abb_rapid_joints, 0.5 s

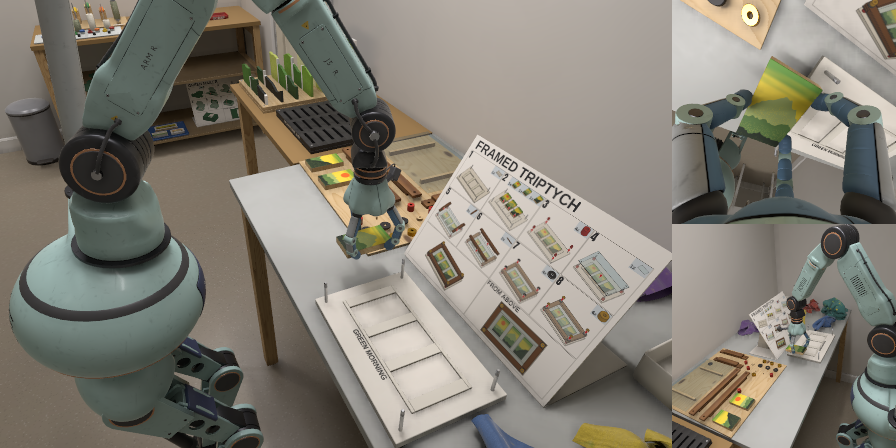R joints 19 23 118 5 32 69, 386 -139 900, 0 0 -100, -4 -100 0, 70, tips 0 -47 146, 35 22 146, -34 22 146. Torso joints 275. Base. Camera 22 -776 1478, 34 73 -59, 91 -42 -1
MoveAbsJ [19.1,22.5,118.3,5.3,31.6,68.6], vmax, fine, tool0;
g_MoveTo 69.6;
Set_thumb [0.0,-46.9,146.3];
Set_index [34.5,21.8,146.0];
Set_middle [-34.5,21.7,146.1];
Set_torso [275.2];
Set_base [0.0,0.0,0.0];

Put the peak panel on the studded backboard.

MoveAbsJ [34.4,28.0,111.6,7.5,34.0,51.2], vmax, fine, tool0;
g_MoveTo 55.0;
Set_thumb [0.0,-30.2,143.4];
Set_index [28.9,12.0,143.8];
Set_middle [-28.8,11.1,143.8];
Set_base [-0.1,0.0,0.0];
